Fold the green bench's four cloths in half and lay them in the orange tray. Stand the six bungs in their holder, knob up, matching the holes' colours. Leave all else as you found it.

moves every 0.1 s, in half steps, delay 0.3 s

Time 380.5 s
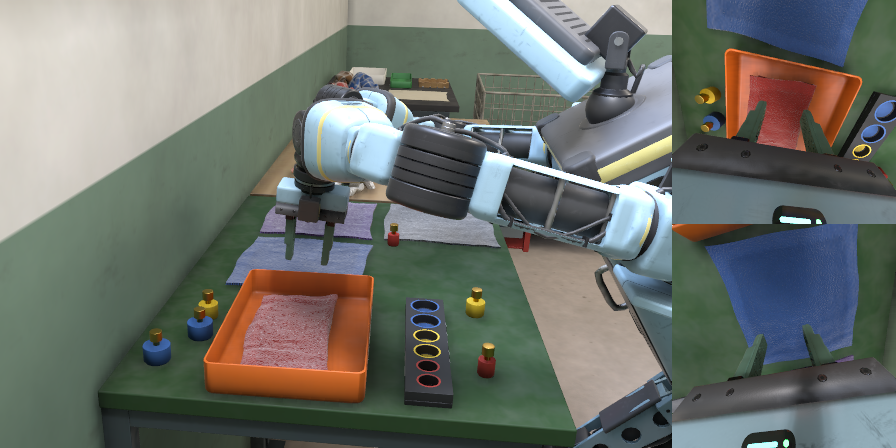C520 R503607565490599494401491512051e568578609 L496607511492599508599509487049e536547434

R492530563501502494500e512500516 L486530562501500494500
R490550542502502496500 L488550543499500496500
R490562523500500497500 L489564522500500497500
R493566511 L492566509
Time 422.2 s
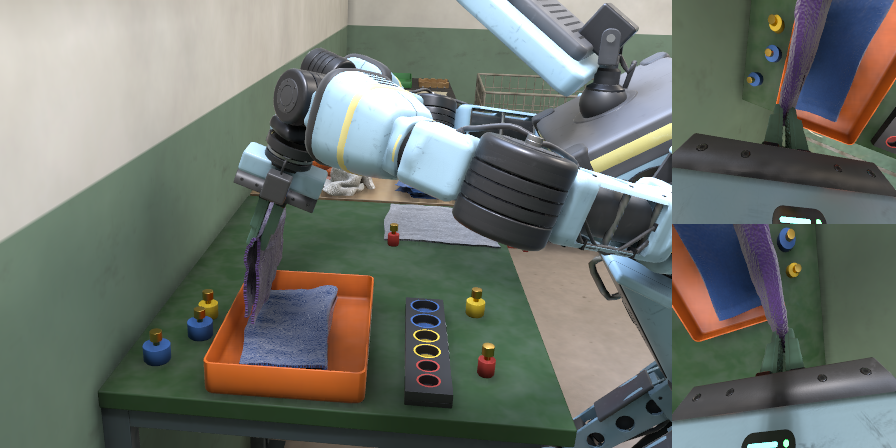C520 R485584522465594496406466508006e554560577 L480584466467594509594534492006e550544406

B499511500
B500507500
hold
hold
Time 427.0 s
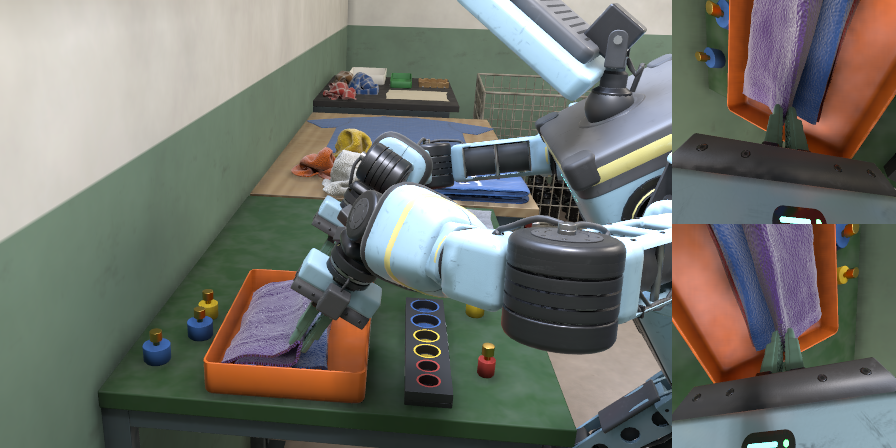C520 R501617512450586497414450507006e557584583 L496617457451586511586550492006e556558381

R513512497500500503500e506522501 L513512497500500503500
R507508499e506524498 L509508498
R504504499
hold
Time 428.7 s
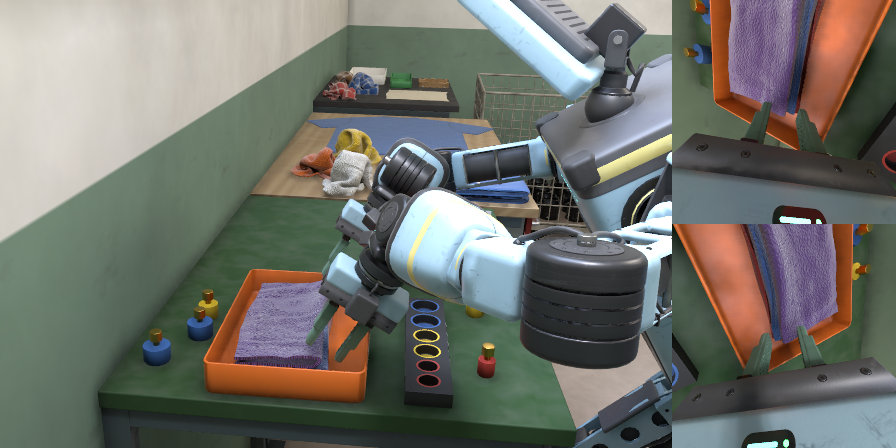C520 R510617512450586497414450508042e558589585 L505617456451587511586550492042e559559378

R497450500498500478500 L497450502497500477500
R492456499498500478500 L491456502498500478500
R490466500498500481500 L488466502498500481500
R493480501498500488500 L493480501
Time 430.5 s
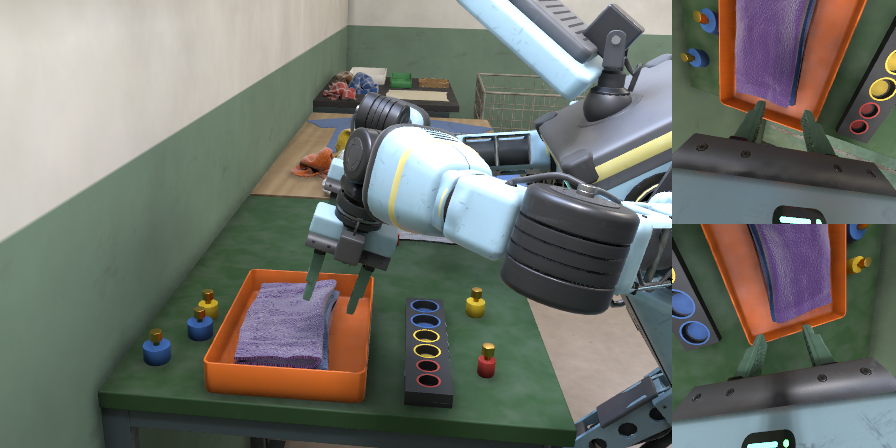C520 R511601515472596495404472508051e555579581 L506601460473596509596528491051e557550385

B501470501
B501468501
B501466500
B501464500
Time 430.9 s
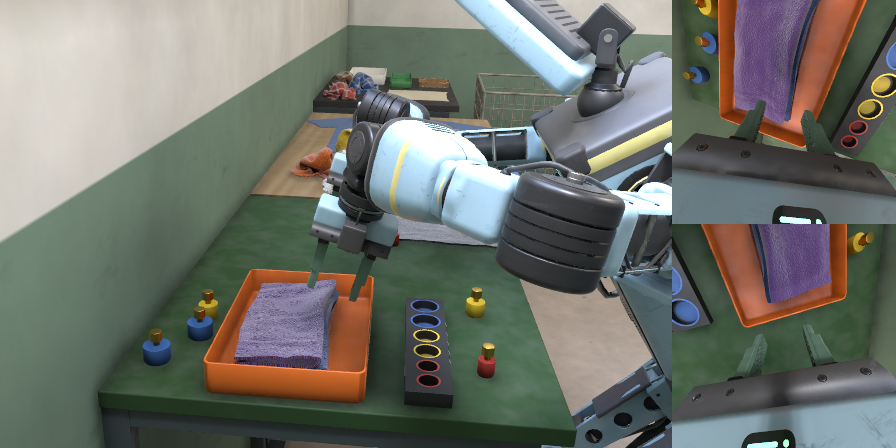C520 R512601526472596495404473508051e556579591 L507601470473596509596528491051e559550395

B502462500
B502461501
B502462500
B501462500
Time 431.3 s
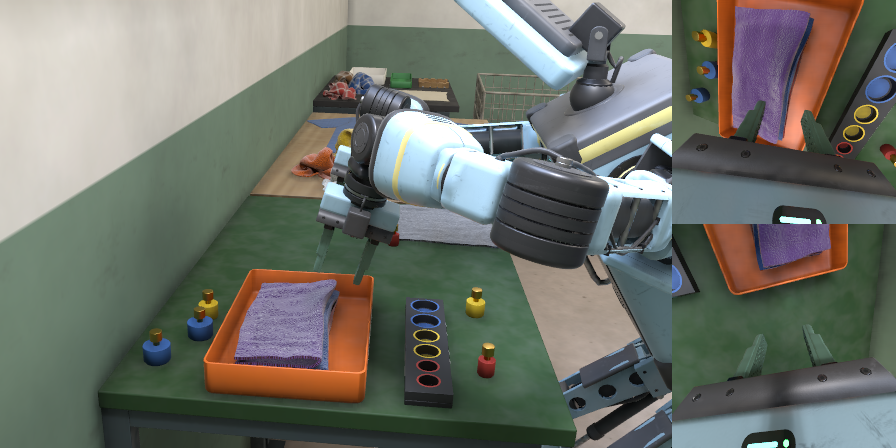C520 R514601540472596495404473508051e558579605 L509601485473596509596528491051e561550410

B501462500
R500500500 B501463501
B502465501
B502467500
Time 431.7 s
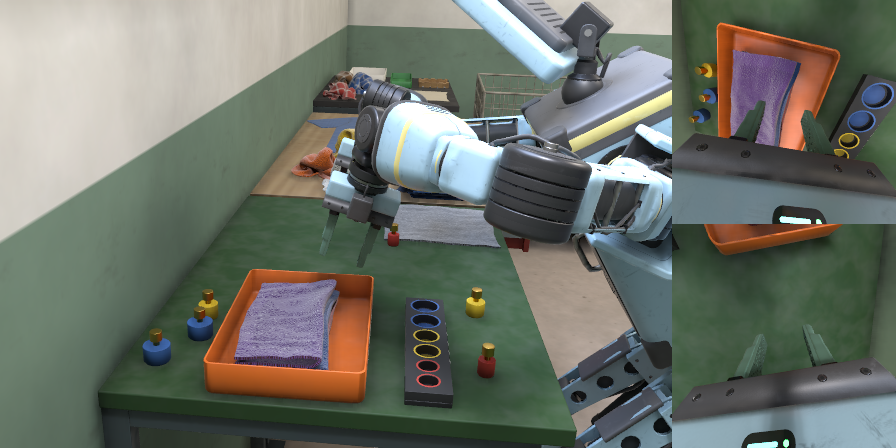C520 R516601557472596495404473508051e560579622 L511602501473596509596528491051e562550426

B501469500
B501472500
B501475500
B501478500
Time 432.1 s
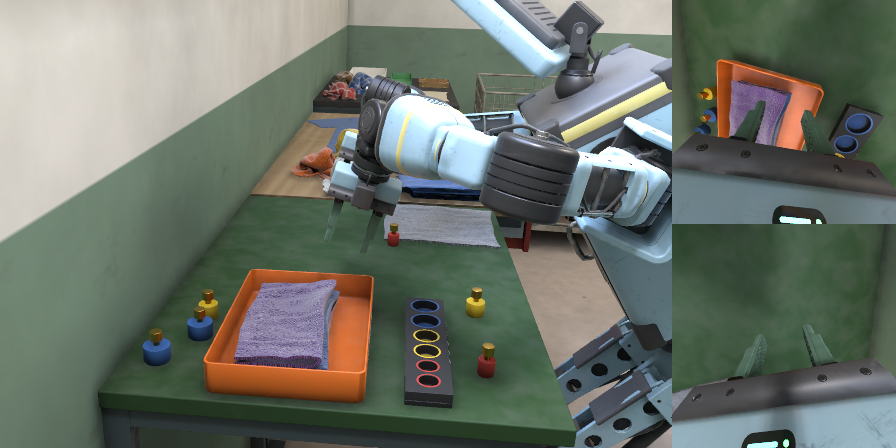C520 R517601572472596495404473508051e561579637 L512602516473596509596528492051e564550441

B501482500
L500500500 B501486500
B500490500
B500494500
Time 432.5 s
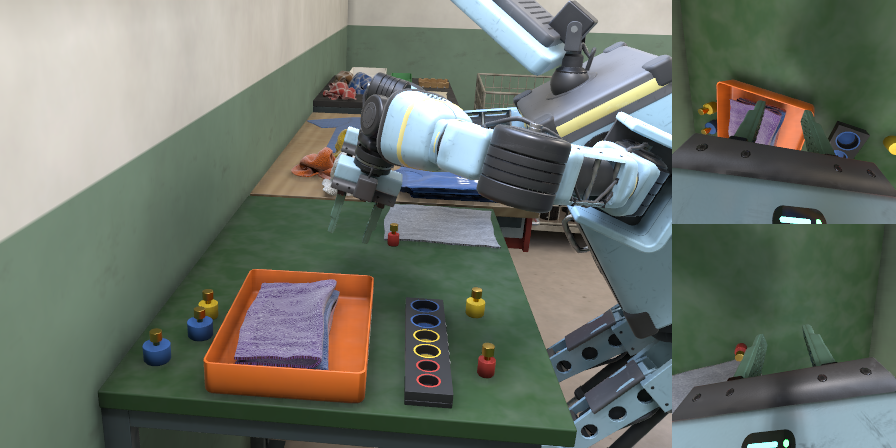C520 R519601582472596495404473508051e563579648 L514601526473596509596528492051e566550452

hold
hold
R512502516500500497500 L511502514500500497500
R529502533e508496542 L526504533499500496500
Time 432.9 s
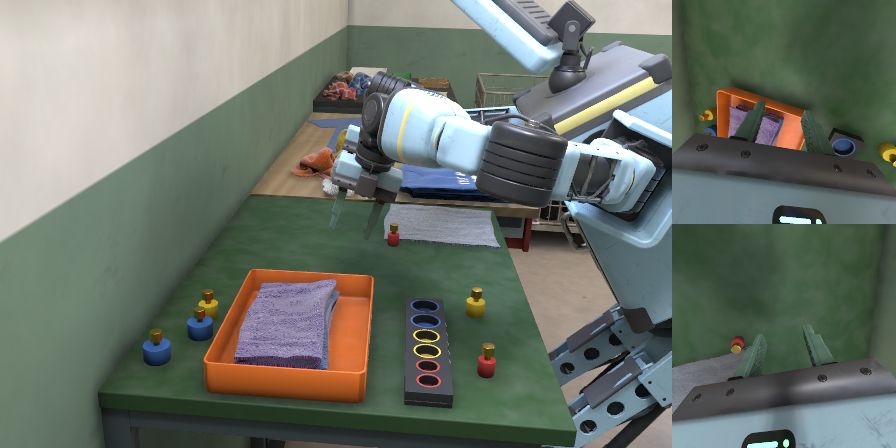C520 R519601586472596495404472508051e563579653 L514601530473596509596528492051e566550457

R542504553499502496500e514476568 L541504554498502494500
R552504566498502491500e521476581 L550504565499502493500
R558506569500502490500e528480583 L555504569499502493500
R559506568500502490500e532482582 L555506569499502493500
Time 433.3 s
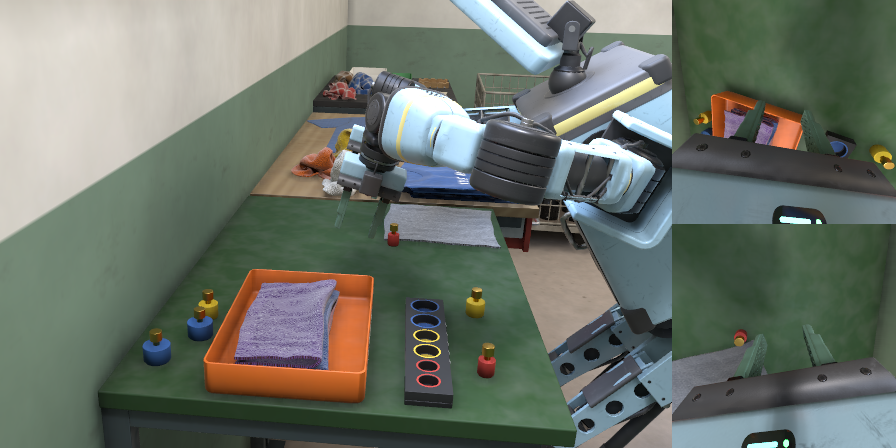C520 R523602590473596495404474508051e564579657 L518602535475596508596526491051e565549459

R558504569498502491500e537478578 L555506569498502491500
R559506571500502490500e542480579 L555506569500502490500
R558506569500500490500e546490573 L556506570501502492500
R559506568500500490500e548500567 L555506569499502493500
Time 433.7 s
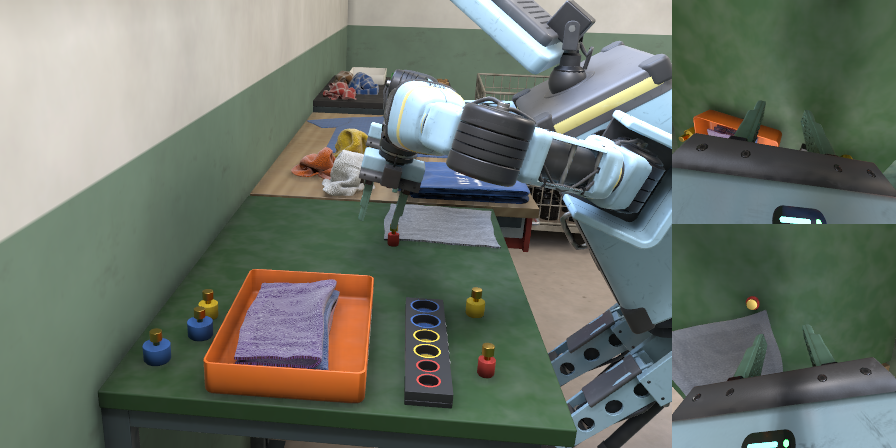C520 R536603605479598495403480510051e570575674 L530603550480598508597520490051e559546468

R558506569498502491500e554502564 L553504570498502491500
R558506569498502491500e562486568 L553506570500500490500
R558506569500502490500e567484567 L555506569501500492500
R558504569501502492500e570494562 L554506567499502493500
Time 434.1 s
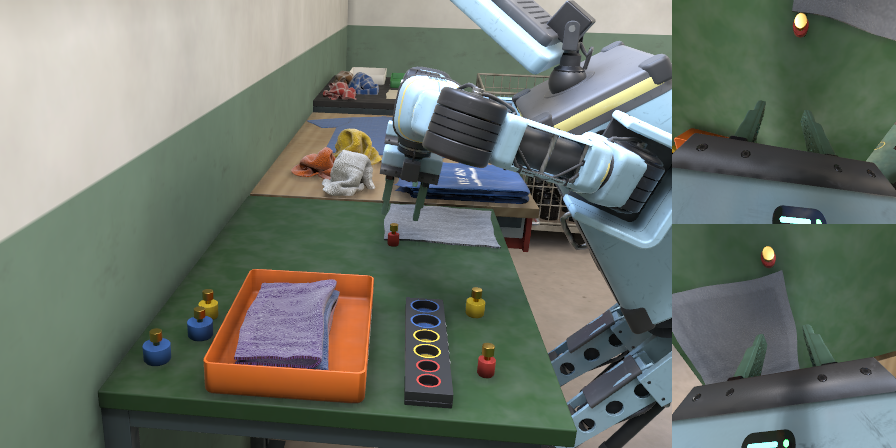C520 R548604619486599494402486511051e579572690 L542604564487599508598514488051e552543481

R558504569501502492500e573500557 L555506569498502491500
R557506567500502490500 L553506570498502491500
R554512564498502491500 L551510567501502492500
R550518560499502493500 L547518559501502492500
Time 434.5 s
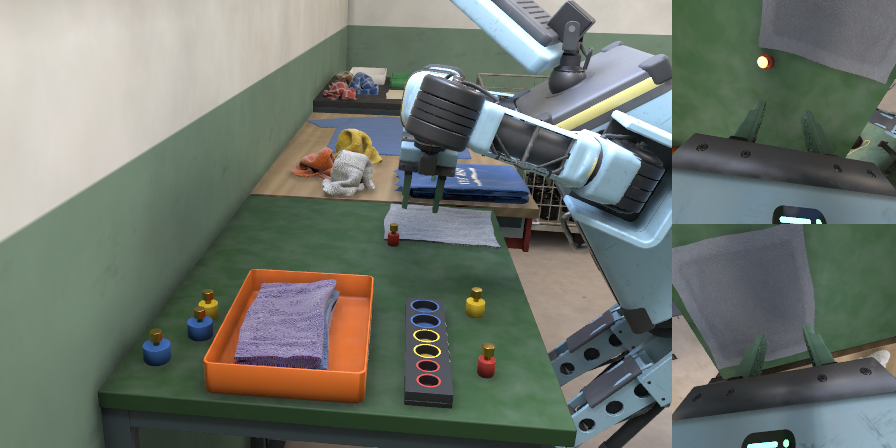C520 R561605634491599494401492513051e594571704 L554606579493599507599508487051e548541497

R539536546501500494500 L536536545
R525552531501500494500 L525552531500500497500
R514564517 L514564517500500497500e494528531
R506564508 L506564508
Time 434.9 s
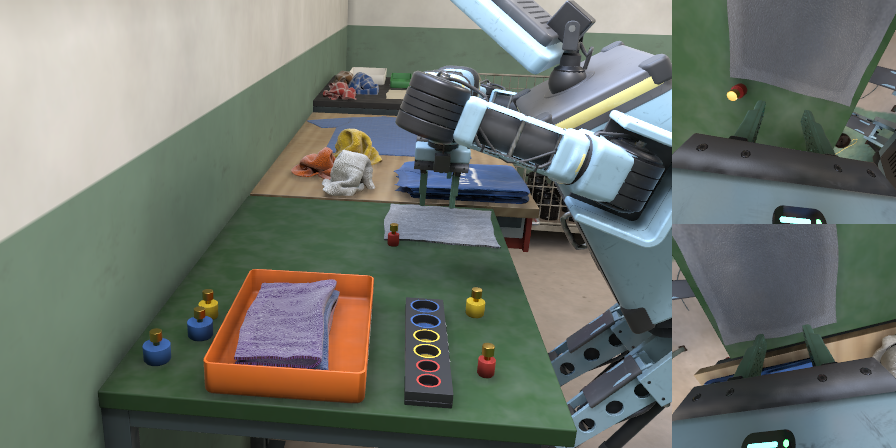C520 R572608648497600493401498514051e611571714 L565609593499600507599502486051e546542513

R502552503 L502550503
R502536503 L501536502
R501518502 L500518500
L500506500
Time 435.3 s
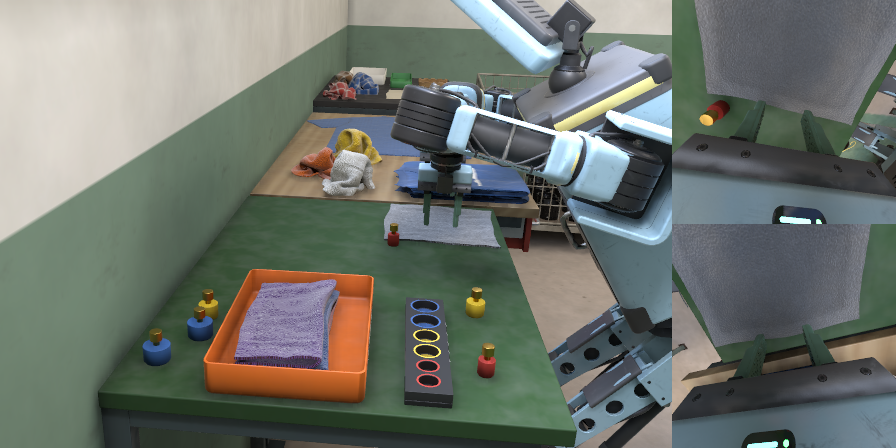C520 R575621651499600493401500514051e619575717 L567622596501600506599500486051e544548520

hold
hold
R500502500 L500504500
R503506500 L501506502
R503510500 L502510503
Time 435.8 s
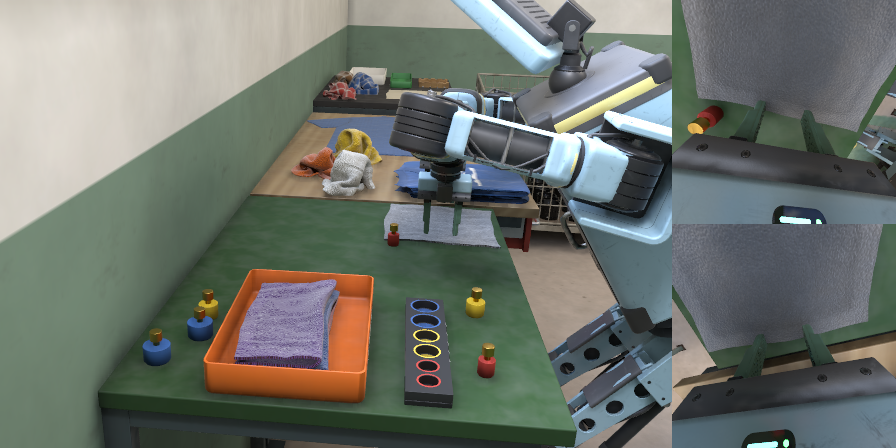C520 R576625651499600493401500514051e620577717 L568625597500600507599500486051e544551521

R503512500 L501512504
R503514500 L500512503
R503512500 L501510502
R500508500 L501508502
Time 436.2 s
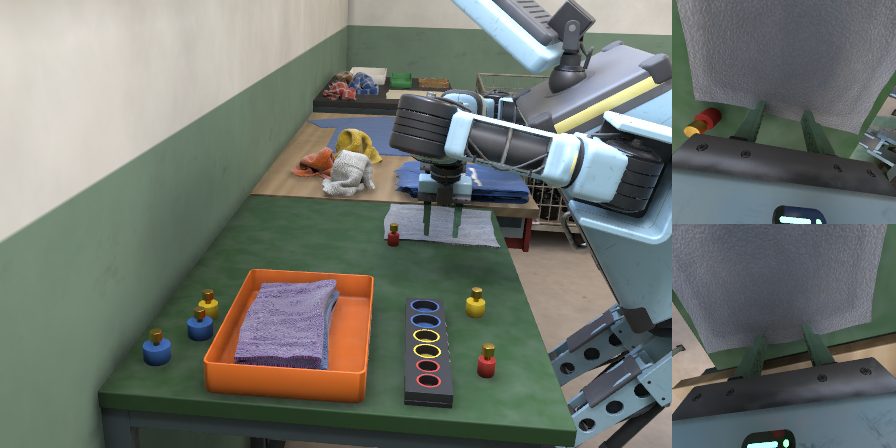C520 R576626651499600493401500514051e621577717 L568627597500600507599500486051e543552522

R500506500 L501506502
L500504500
hold
L500500500500500500497
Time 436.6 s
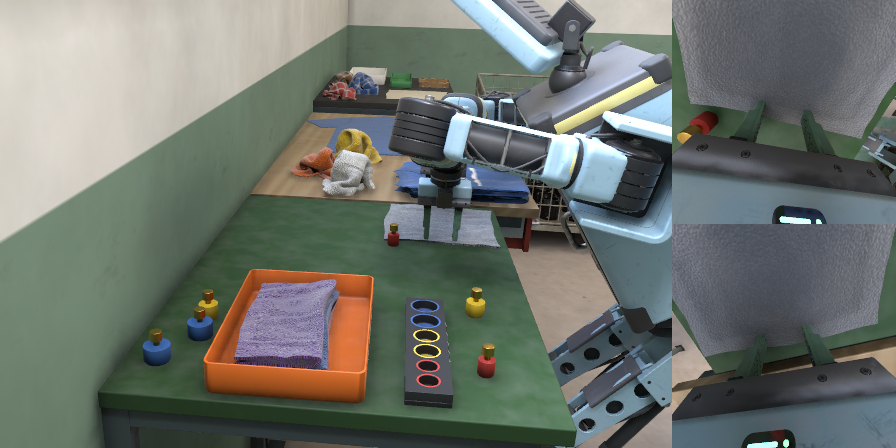C520 R576628651499600493401500514051e621578718 L568629597500600507599501486051e543553523

hold
hold
hold
L500502500
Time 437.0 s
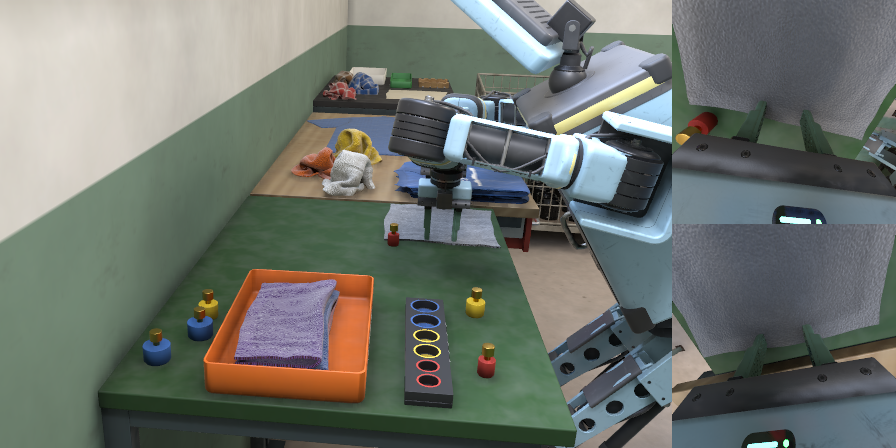C520 R576629651499600493401500514051e621578718 L568629597500600507599500486048e543553523

R500504500 L500504500
R500506500 L500506500500500500503
R500506500 L500506500
R500504500499500498497
R500506500
R500506500500500500500 L500506500
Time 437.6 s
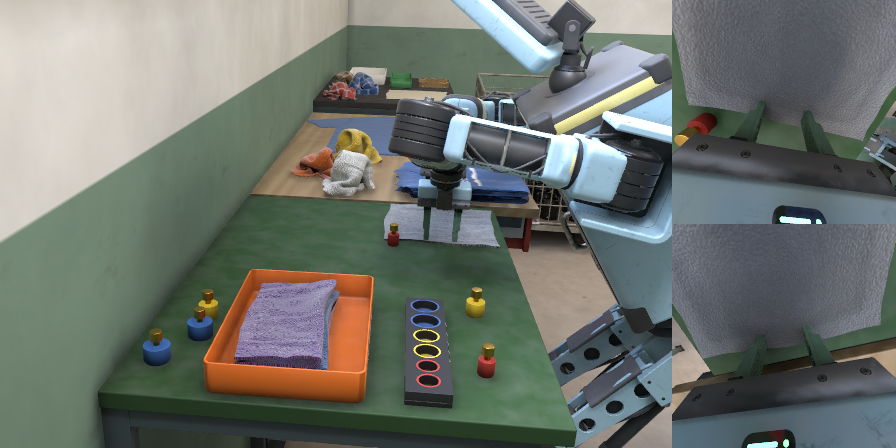C520 R576629651499600493401500514051e621579717 L568630597500600507599501486051e543554523

hold
R500506500500500500495 L500506500499500498492
hold
L500504500500500500500
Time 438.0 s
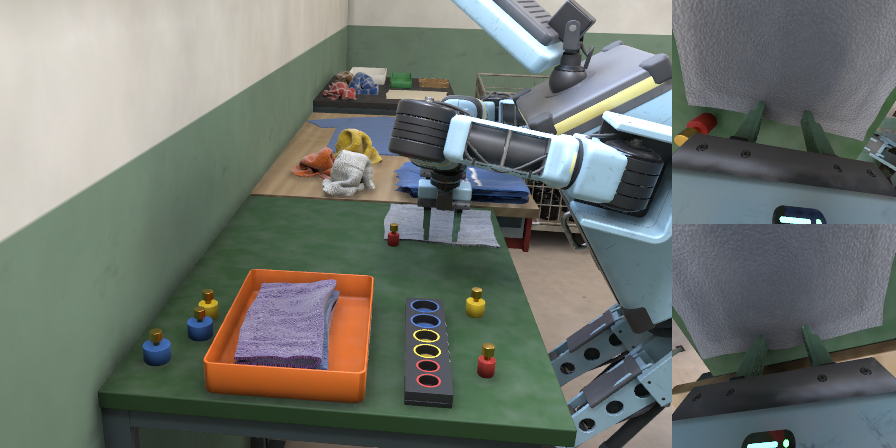C520 R576630651499600493401500514049e622579718 L568630597500600507599501486051e543554523

hold
R500504500500500500492 L498506501500500500494
hold
hold
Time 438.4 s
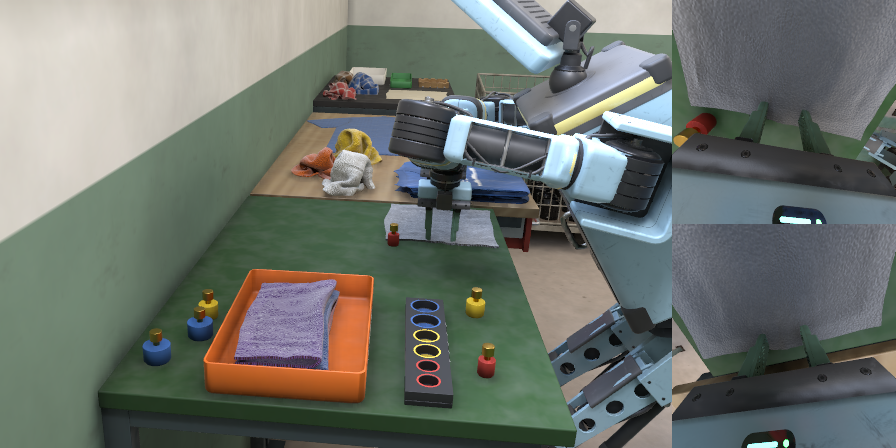C520 R576630651499600493401500514044e622579717 L568630597501600506599500486043e543554523

hold
R497506500500500500494 L500504500500500500493
hold
L497506500
hold
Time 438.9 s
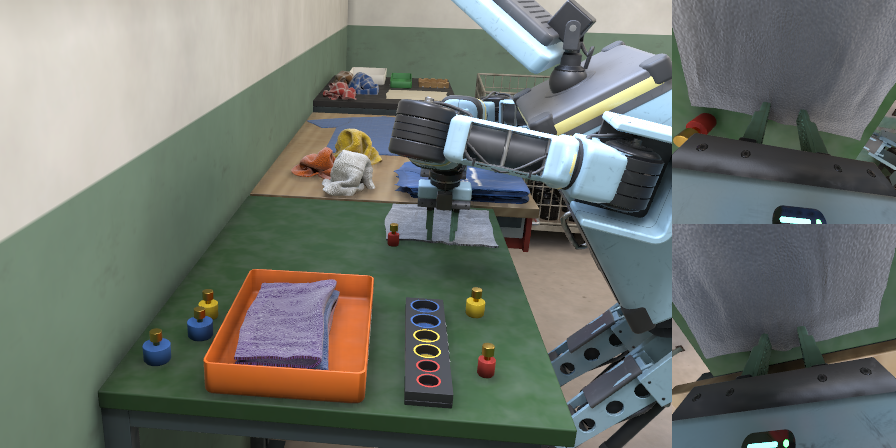C520 R576630651499600493401500514037e622579717 L568630597501600506599500486038e543554523

R500504500500500500493 L497504500500500500493
hold
R500506500 L500506500
hold
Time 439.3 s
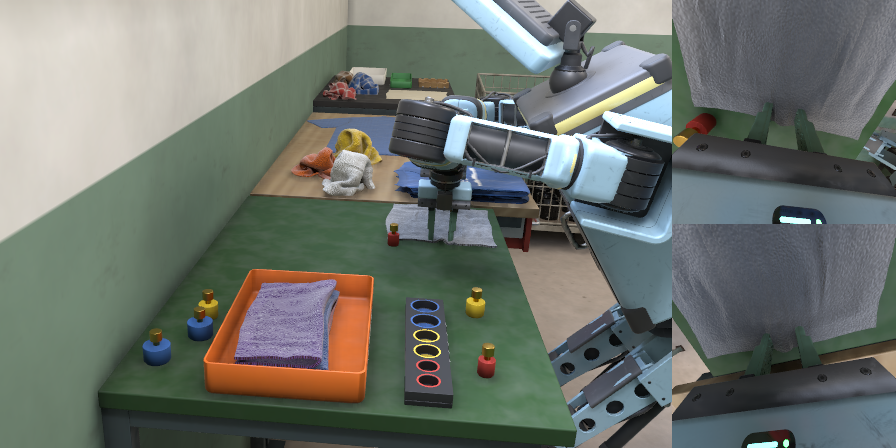C520 R576630651499600493401500514026e621579717 L568630597501600506599500486026e543554523

R500506500500500500493 L499506498500500500494
hold
hold
hold
R498506501500500500493 L497506500500500500492
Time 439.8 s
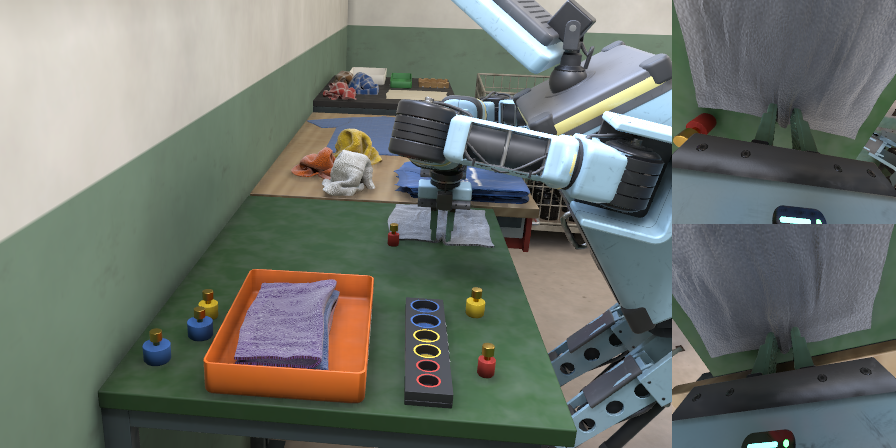C520 R576630651499600493401500514020e621579717 L568630597501600507599500486021e543554523

hold
hold
R500504500
R500506500500500500493 L499506498498500501493
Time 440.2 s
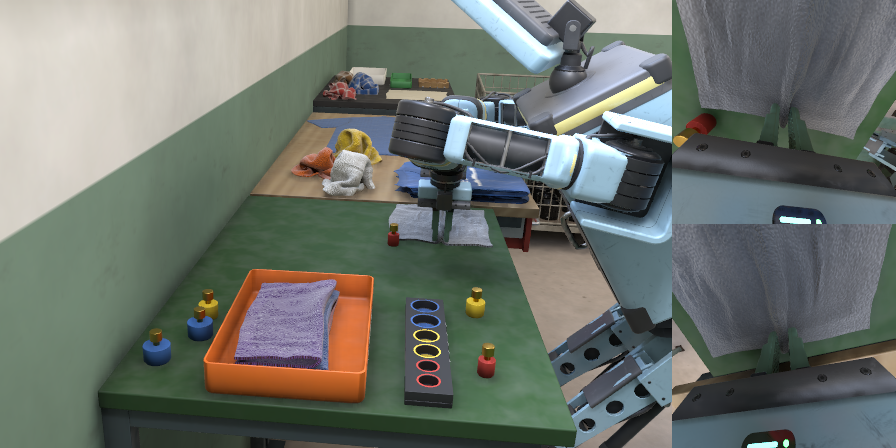C520 R576630651499600493401500514014e621579717 L568630597501600507599500486014e543554523

R500506500500500500493 L499506498498500501493
hold
hold
hold
R498506501499500498490 L500504500499500498490
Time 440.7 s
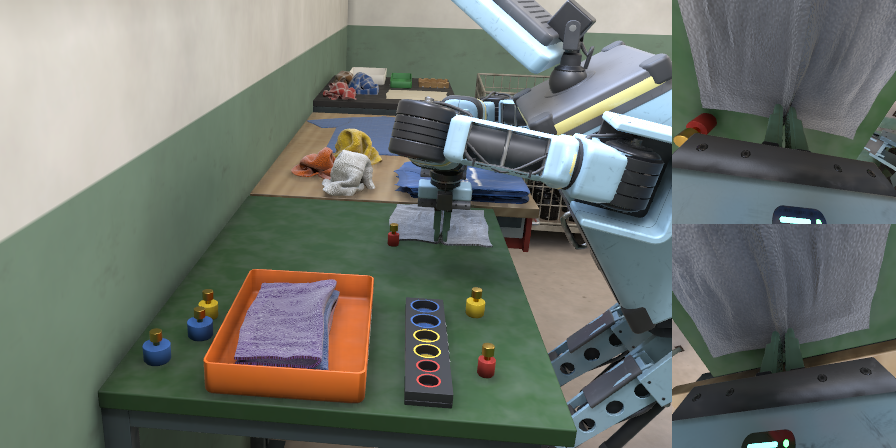C520 R576630651499600493401500514006e621579717 L568630597500600507599501486006e543554523

L500506500
L497506500500500500500
hold
hold
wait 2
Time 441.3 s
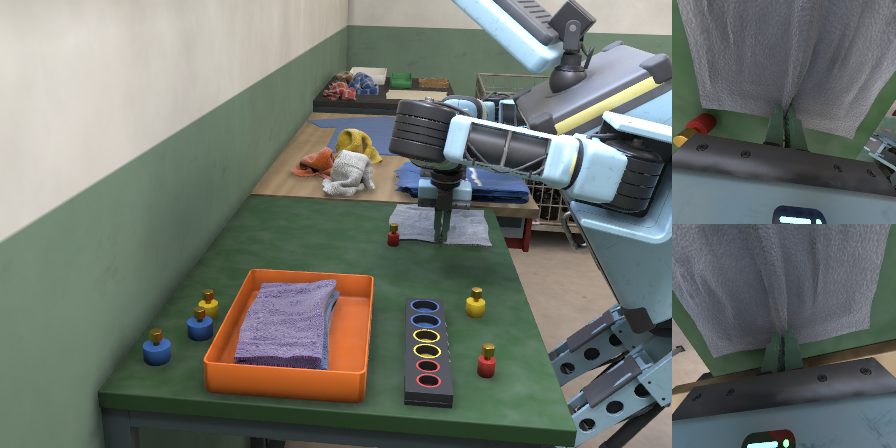C520 R576630651499600493401500514004e622579717 L568630597501600507599500486005e543554523

R500492500 L499492498
R500476500 L499478498
R500458500 L500460500
R500446500 L500446500
R501442502 L500440500
R501442502 L500442500
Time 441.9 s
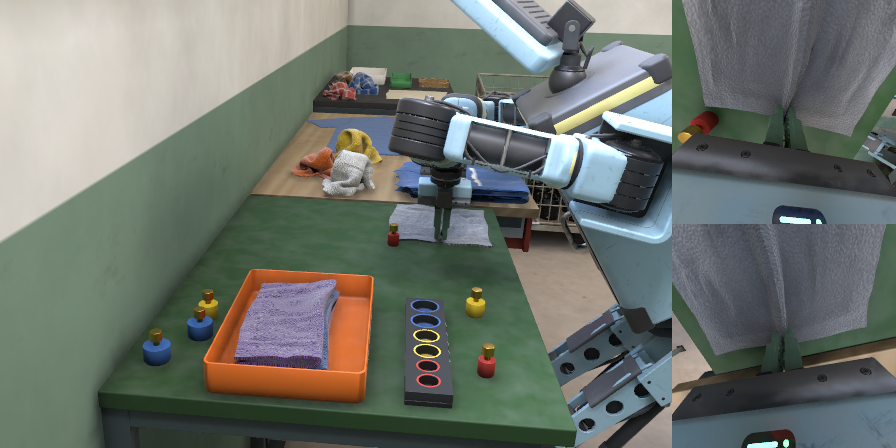C520 R576628651499600493401500514004e621578718 L568628597501600507599500486005e543553522

R500442500 L500442500
R500442500 L500442500
R500442500 L500442500500502500500
R501442502 L500442500e511468494
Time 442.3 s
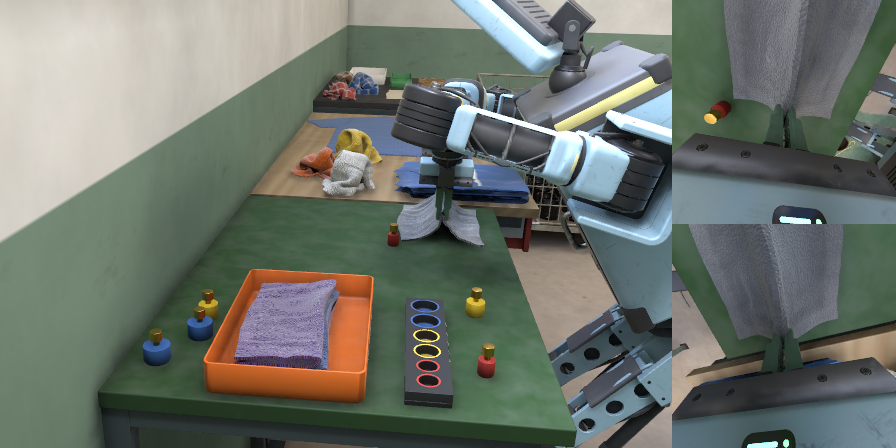C520 R576616651499600493401500514004e620574717 L568616597501600507599500486005e545547521

R500442500 L500442500e512466496
R497442500e486470496 L499442498
R494444499e488460494 L496442498
R493446498e489456496 L490444497
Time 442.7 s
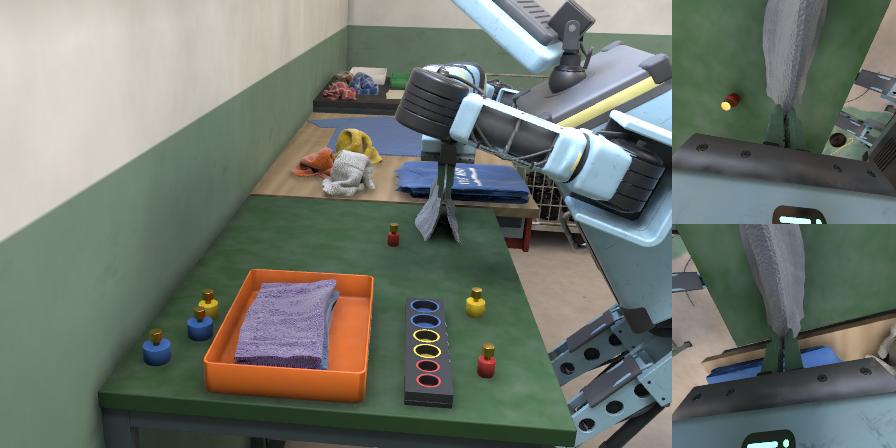C520 R576603651499600493401500514004e617570717 L568603597501600507599500485005e546540519

R487448493501502502500e485456491 L485450494e506488498
R480456488e480460488 L481458489500500503500e508482484
R472470481500500503500e478462485 L474470480
R464482475501498504500e472464481 L466480473501500504500
